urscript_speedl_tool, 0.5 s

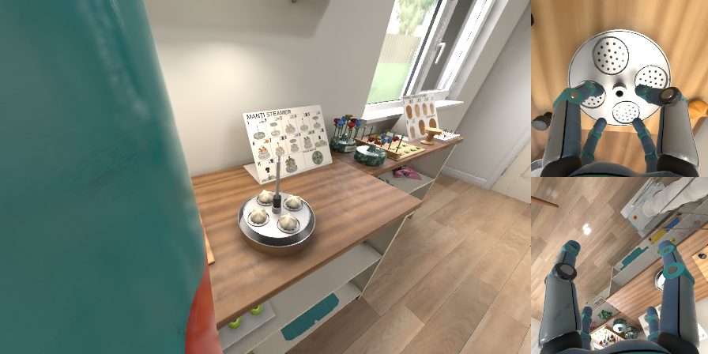R 328 -77 15, 0 100 0, -50 0 87, 126, tips 0 -73 123, 72 0 123, 0 72 123, -72 0 123. L -363 325 381, -1 100 -1, -98 0 20, 60, tips 0 37 123, 37 0 123, 0 -37 123, -37 0 123. Base. Head 60 32. Camera 428, 0 53 85, 100 0 0

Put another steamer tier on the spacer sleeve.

speedl(in_tool([0.000, 0.000, 0.000, 0.00, 0.00, 0.00]), a=5) # right
rq_move(0) # right
set_thumb([0.000, 0.000, 0.000]) # right
set_index([0.000, 0.000, 0.000]) # right
set_middle([0.000, 0.000, 0.000]) # right
set_ring([0.000, 0.000, 0.000]) # right
speedl(in_tool([-0.002, -0.001, 0.072, 0.00, -0.02, -0.02]), a=5) # left
rq_move(160) # left
set_thumb([0.000, -0.015, 0.000]) # left
set_index([-0.017, 0.000, 0.002]) # left
set_middle([0.000, 0.015, 0.000]) # left
set_ring([0.014, 0.000, 0.000]) # left
set_base([0.000, 0.000, 0.000])
set_head([0.00, 0.00])
